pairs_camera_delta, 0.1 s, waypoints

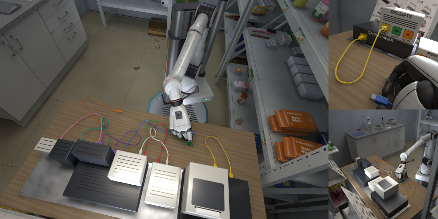R 145 136 901, 35 61 71, -4 77 -64, 12, tips 25 43 153, 26 93 157, 3 60 103, -14 57 94, -30 55 84. Base. Camera 810, 5 -57 -82

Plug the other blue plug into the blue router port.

position x=+0 y=+2 z=+3 rotation rx=-0.1 ry=-0.2 rz=+0.8 grip=-5 thumb thumb_x=-1 thumb_y=+3 thumb_z=+1 index index_x=+0 index_y=-7 index_z=-1 middle middle_x=+0 middle_y=+1 middle_z=+1 ring ring_x=+0 ring_y=+0 ring_z=-1 little little_x=+0 little_y=+1 little_z=+0 | base forward=+0 left=+0 turn_left=+0.0
